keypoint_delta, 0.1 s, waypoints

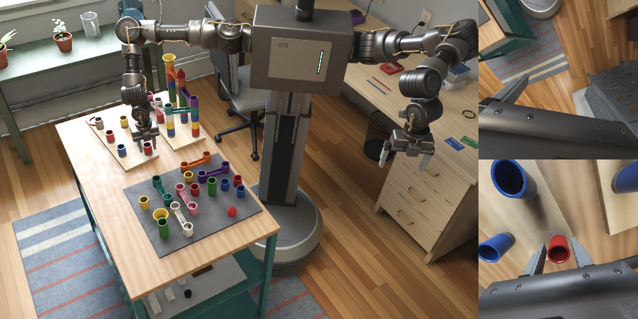R -352 1313 1362, 0 100 0, 93 0 37, 48. L 528 948 933, 0 100 -1, 99 0 -11, 110. Base. Camera 1368, 2 71 70, 100 -3 0

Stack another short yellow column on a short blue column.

R500471497500500499500500499 L500500499499501502499501501 B500500500
